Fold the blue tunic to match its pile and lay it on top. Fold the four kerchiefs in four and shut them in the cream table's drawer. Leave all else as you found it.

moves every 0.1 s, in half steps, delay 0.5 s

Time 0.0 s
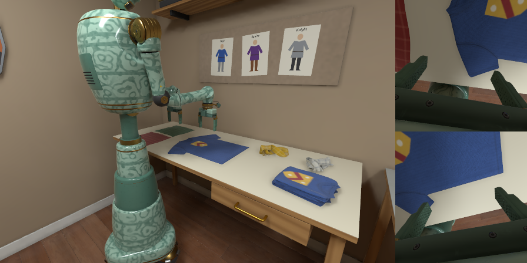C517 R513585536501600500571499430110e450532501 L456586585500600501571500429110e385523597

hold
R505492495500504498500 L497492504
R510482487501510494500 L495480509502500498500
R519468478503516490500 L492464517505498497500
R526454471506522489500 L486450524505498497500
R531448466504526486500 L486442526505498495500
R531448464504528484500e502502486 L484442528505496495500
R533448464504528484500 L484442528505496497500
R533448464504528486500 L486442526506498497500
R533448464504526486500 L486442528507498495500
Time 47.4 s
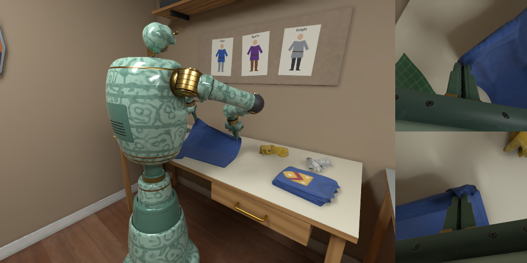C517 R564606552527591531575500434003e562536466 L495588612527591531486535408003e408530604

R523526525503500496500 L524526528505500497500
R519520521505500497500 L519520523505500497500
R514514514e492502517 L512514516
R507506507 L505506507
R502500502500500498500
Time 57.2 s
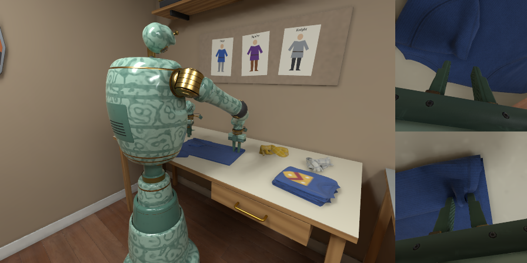C517 R564631551500600500580500441028e549546487 L482613586500600499480499402036e413541600

R505502495500500500505
R503502494
R503502496500500500504
R503502494
R503502494
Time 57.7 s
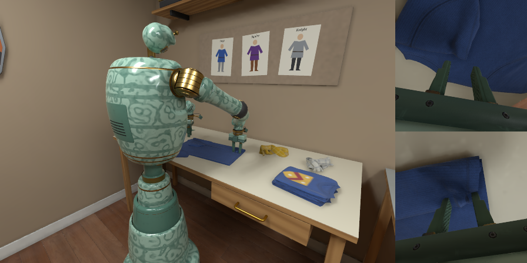C517 R564631550500600500580500441036e549546486 L482613586500600499480499402036e413541600

hold
hold
hold
R500490498 L497498494
R500474498 L492494485502502500500
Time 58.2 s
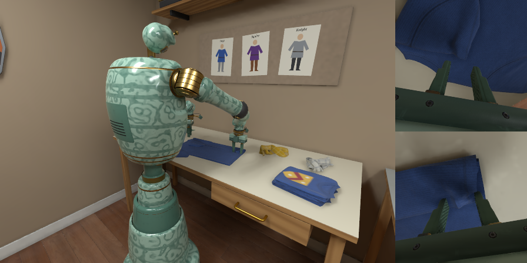C517 R565632549500600500580501441045e549546485 L482613586500600499480499402036e413541600

R498458498500496498500 L487492476502506500500
R499448496500492498497 L484492469500506500500
R494452487498486500497 L482494467500506500500
R492458483498480502500 L482498469500508500500
R491462481500476502500 L482500469500508500500
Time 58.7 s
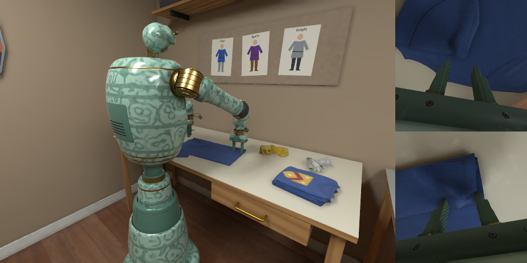C517 R566630548500600500580500441045e550546485 L481613585500600500480500402036e413541600

R491464481500476500500 L482500471500506500500
R492470483500480500500 L485500476500504500500
R493480489500486502500 L490500482500504500500
R497488494500492502497
R500496498498498500497
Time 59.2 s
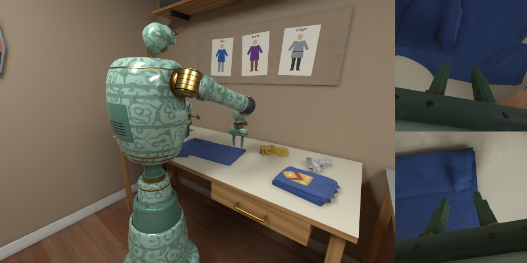C517 R564617545500600500589500454042e557539477 L477612576500600500473500404036e410541600

hold
R500500500500500500500
hold
hold
R495500493500494500500 L495500493500502500497
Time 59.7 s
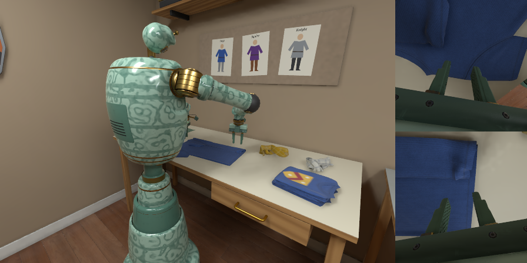C517 R563612542500600500593500464039e559536473 L474612573500600500470501405036e409541600

R492502487500486500500 L492502487
R487504478500478500500 L487504480500504500500
R484504471500472500500 L486504474500508500500
R482504469500470500500 L484504473500508500500
R484504469500468500497 L484504471500508500500
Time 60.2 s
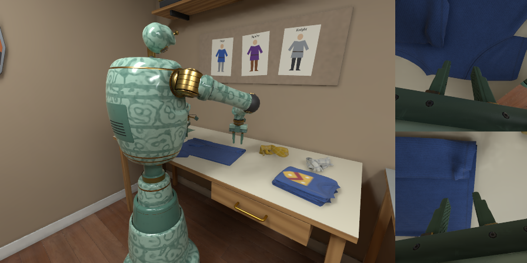C517 R563612542500600500594500465039e559536474 L474612573500600500470500405036e409541600

R484504469500470502500 L484504473500508502500
R482504469500470502500 L484506473500508502500
R484504469500470500500 L484506471500506500500
R484506469500468500500 L484504471500506500500
R482506469500468500500 L484504473500508500500
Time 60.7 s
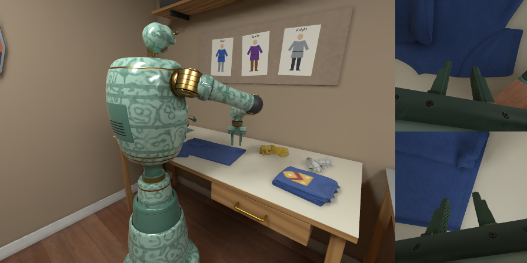C517 R559614535501600500600499491036e561537466 L470613566500600500464500407033e408543600

R484504469500470500500 L484506473500508500500
R482504471500470500500 L484506471500508500500
R482504471500470500497e503494480 L484504473500506500500
R484504469498470502500 L484504473500506500500
R484504469498470502500 L484506473500508500497
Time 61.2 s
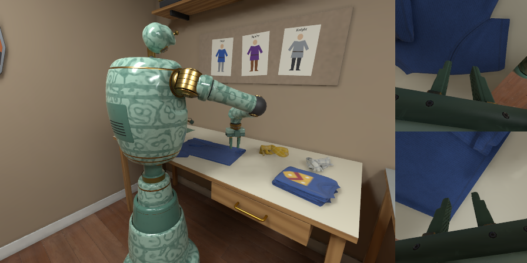C517 R555615527500600500598499521036e562538458 L466615558500600500458500409033e408545599

R482506469500468500500 L484506471500508500500
R484504469500470500500 L484504471500508500500
R484504469500470500500 L484504473500508500500
R484506471500470500497 L484504473500506500500
R482506471500470502500 L484506473500506502500
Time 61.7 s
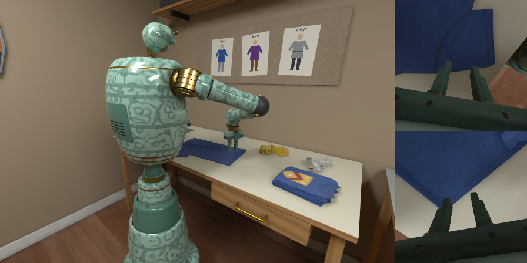C517 R550616518500600500588500548033e563537452 L462616551500600501451501413030e408547598

R484504471500470502500 L484506473500508502500
R487502476500476500500 L487504478500506500500
R490502482500484500500 L490502484500504500500
R495502491500492500500
hold
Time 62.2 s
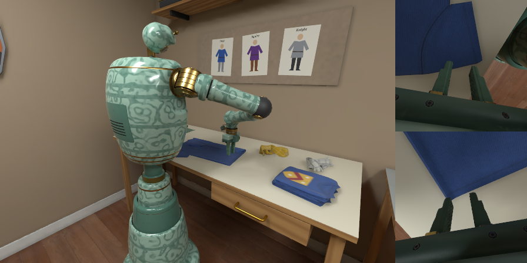C517 R545618510500600500570500572030e563537445 L457618544500600501445500416030e409550596

hold
R500498500500500500500
R500502500500500500497 L500504500
R500522500 L498524500
R500544502 L496544499498502498497
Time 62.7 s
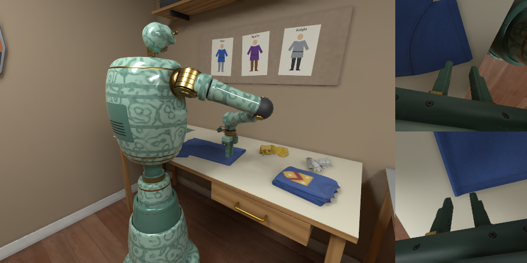C517 R544619507500600500559500580030e563537442 L455619540499600500443500418030e410552595

R499554504500498500500 L496554499
R501550504 L498552500
R500530500 L498530498
L498508500
R500500498 L498500500
hold
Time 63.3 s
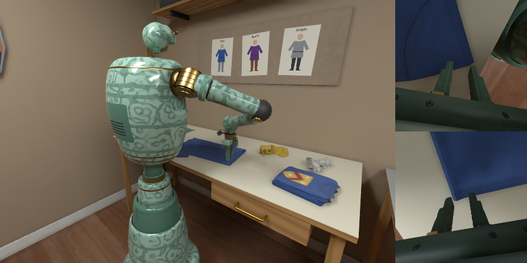C517 R544625507500600500559500580027e562539443 L455625540500600500442500418027e408554593

R500500500
R500502500 L500502500
hold
R498504500500500500497 L500504500
R498504500 L500504500
R500504500 L500504498
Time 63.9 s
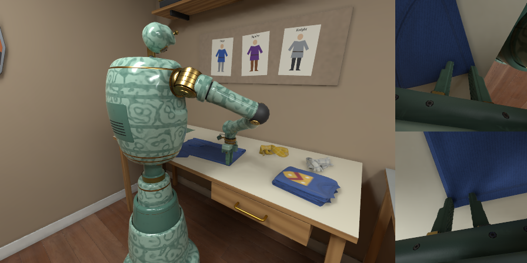C517 R544631507500600500559500581027e561543445 L455631540500600500442500418027e406558591

R500504500 L500504498
R500506500 L500504500
R500506500500500500497 L500506500500500500496
L500504502
R502504502500500500497 L500504502500500500495
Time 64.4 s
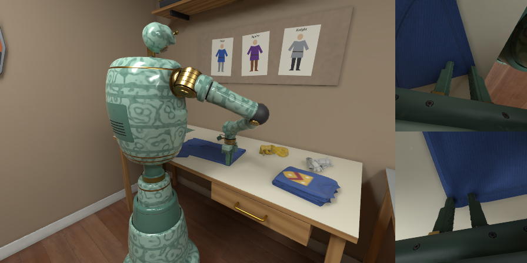C517 R544632507500600500559500581024e560544445 L455632540500600500442500419027e406558591

L501504504
R502504502500500500496 L501504504500500500496
R504504503 L503504505
R504504503500500500496 L503504505500498502496
R503504505 L503504506
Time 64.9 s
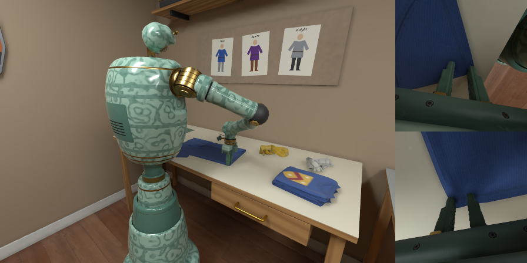C517 R544632507500600500559500581021e560544445 L455632540501600500442500419023e406558591

R501504504500500500497 L503504506500500500497
R503504505
R504504503500500500497 L501504504500500500497
L503504505
R502504502 L503504505
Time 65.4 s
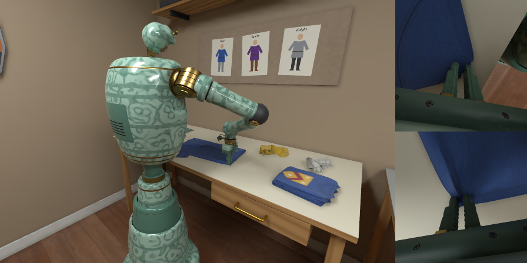C517 R545632508500600500559500581011e560544446 L455632541500600500442500418011e407558591

R503504505 L503504506
L503504506
hold
hold
hold
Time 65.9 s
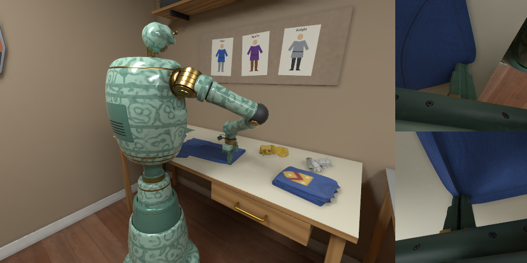C517 R545632509500600500559500581002e560544447 L456632542500600499442500418000e407558591

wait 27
L502504502502500500508
L500504502
L498504500500500500505
R502504500 L496502497
L495502495500500500505
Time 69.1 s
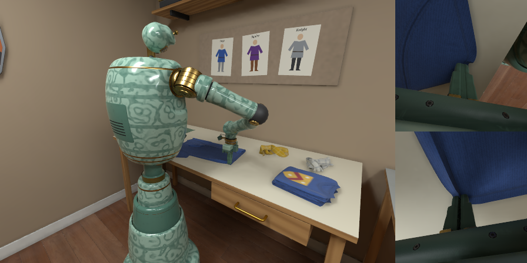C517 R545632509500600500559500581002e560544447 L456632542500600499442500419000e407557592

L495504495
L497504495500500500506
L495502493
L495502493500500500505
L495504493
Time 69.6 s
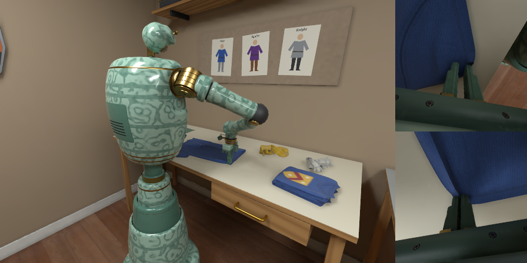C517 R545632509500600500559500581002e560544447 L456632542501600500442500419016e406558591

hold
L497502495
hold
hold
L500484500500500502503
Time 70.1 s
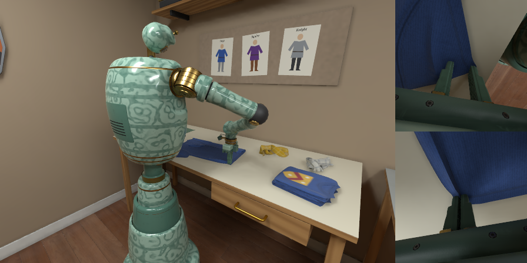C517 R545632509500600500559500581002e560544447 L455632541501600500442501419027e406558591

L500468502499500504514
L507464511
L514470518
L510482514498498500500
hold
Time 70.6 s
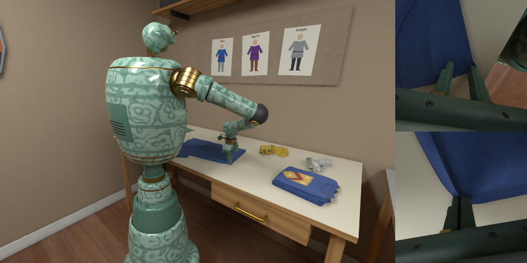C517 R545632509500600500559500581002e560544447 L455631540501600500442500419030e406558591

L500500500500500500500
hold
L502502500
L504512501500496500500
L504522501500492500500
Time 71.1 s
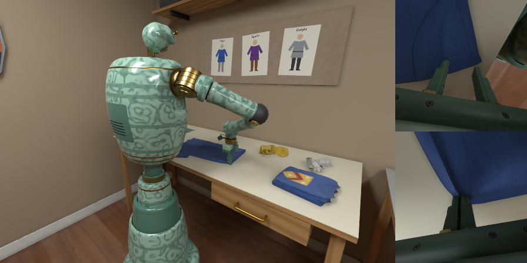C517 R545632509500600500559500581002e560544447 L456625543500600499443499418041e407554594

L506526501502492500500
L506524501502492500500
L504514503
hold
hold
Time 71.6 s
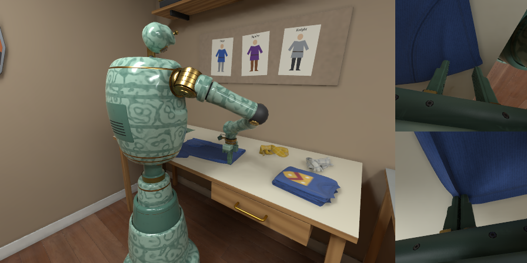C517 R545632509500600500559500581002e560544447 L457627543500600500445499417041e407555593

L500500500
hold
L500502500
L500504500
L500506500
L500506500
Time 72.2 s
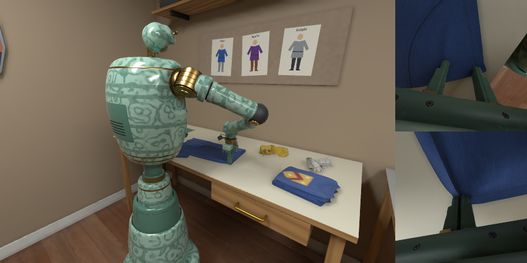C517 R545632509500600500559500581002e560544447 L458631543499600500448500415041e408557592

L500506498
L500504498
L500504500
L500506500500500500494
L500504502
L502504502498500500495
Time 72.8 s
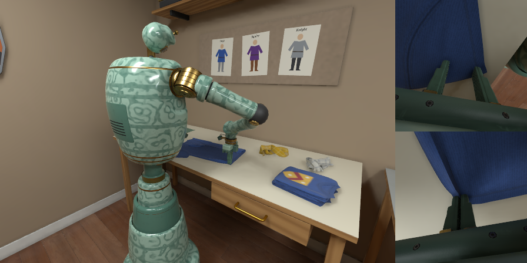C517 R545632509500600500559500581002e560544447 L458632543499600500448500415041e408557591

L503506505
L503506505500500500494
L503504506
L501504506500500500496
L503504506
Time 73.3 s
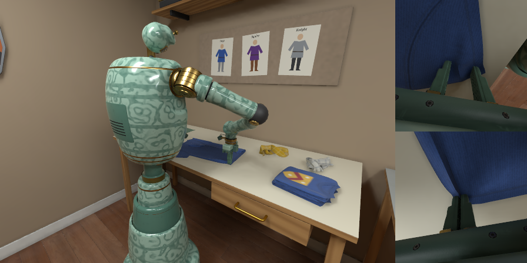C517 R545632509500600501559499581002e560544447 L458632543500600501448500415035e408558591

L503504506500500500494
L503506506
L503506506502500500496
L503504508
L503504508500500500497
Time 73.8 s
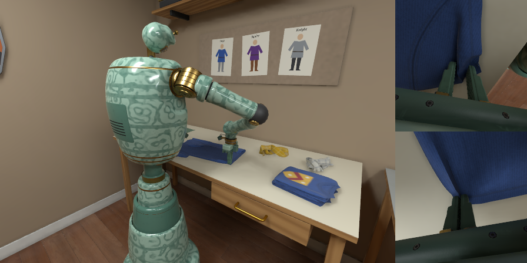C517 R545632509500600501559499581002e560544447 L459632544500600500448500415020e407557591

hold
L503506506500498500495
L503504508
L503504508
hold
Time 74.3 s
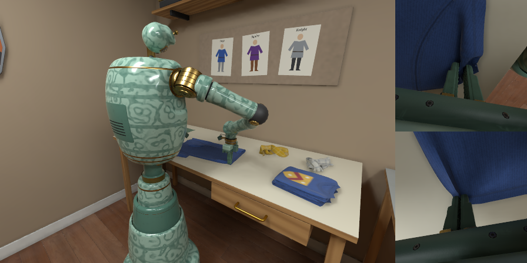C517 R545632509500600501559499581002e560544447 L459632545500600500447500415010e408557592

hold
hold
hold
L500506502
hold
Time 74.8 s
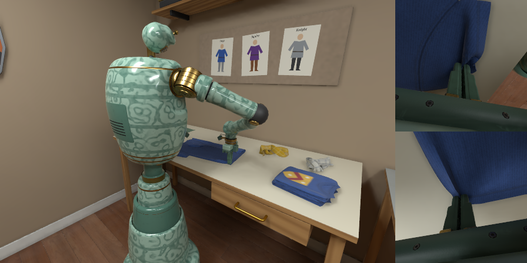C517 R545632509500600501559499581002e560544447 L460632547500600500448500415003e407556592

hold
R502502500498500502500 L501496504
R502498502 L503486506500502502500
R502492502495500503500 L505472507497502504500
R502486502495500503500 L507460509497502504500
R502484502495502503500 L509458511498502502500
R503484505493502505500 L509460511495502503500
R505484507493500505500 L512460516495502503500
R505486509495498505500 L513464520495502503500
R507486509495500505500 L513466522495502503500
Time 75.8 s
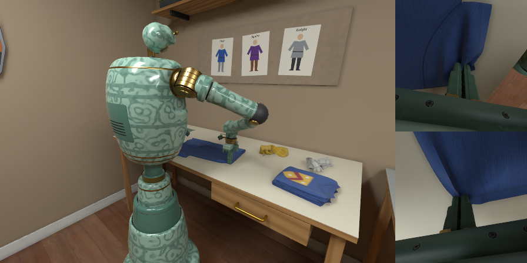C517 R546631510498600498559503581002e561543448 L461628548498600499447498415003e408553594

R507486509493500505500 L515468522495502503500
R507488509493500505500 L518472527495502503500
R507490511493500505500 L520478529495502505500
R509492511493500505500 L520480529495502505500
R509494511493498505500 L522482531494502503500
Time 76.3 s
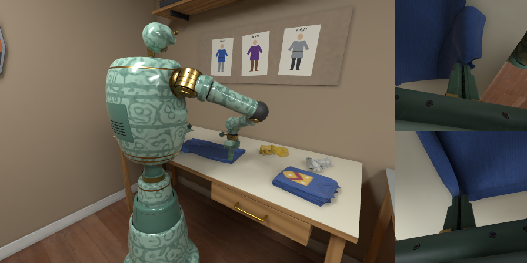C517 R547627511494600494559509580002e561542451 L464618552496600496446495416003e410547597

R508494513493498505500 L522484531494502503500
R508492513493500507500 L522484533495502503500
R508492513493500507500 L522484531495502505500
R509494511493498505500 L524484532495502505500
R509496511493498505500 L524488532495502503500
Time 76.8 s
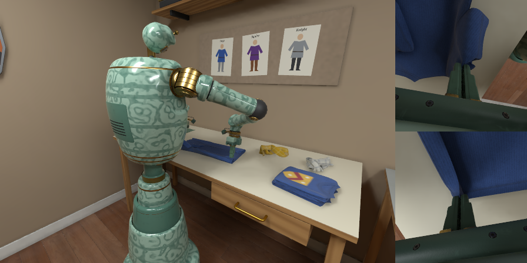C517 R549624514489599488558516580002e562540456 L469611559492599492445489418003e412541600

R509496511493500505500 L520496531494502503500
R508500513493500505500 L520504531495502503500
R508504513493498507500 L522510531495502503500
R507506511493498507500 L522514531495502503500
R507506511495500505500 L522514531495502503500
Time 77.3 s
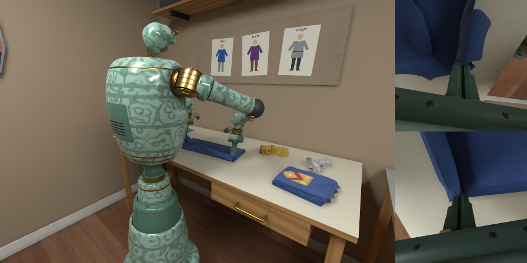C517 R552623518483597480556526579002e560540464 L476606569487598486444481420003e416537601

R506504513495500505500 L522516533495502503500
R508504513493498507500 L522516531495502503500
R509506511493498507500 L520516531496502501500
R507508511493500505500 L518518529496502501500
R505508509494500503500 L517526525495502503500
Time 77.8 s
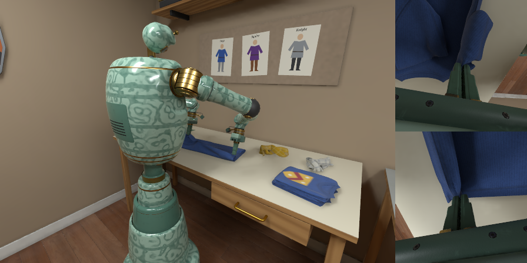C517 R554623521478594474553534578002e558541470 L481608577483597482443475422003e421538599

R505510507495500503500 L515532520497502504500
R505512505495500503500 L512536518498504502500
R503512505495500503500 L512538516498504502500
R503510506495500503500 L510538516498502502500
R503510506495500503500 L510536514496502501500
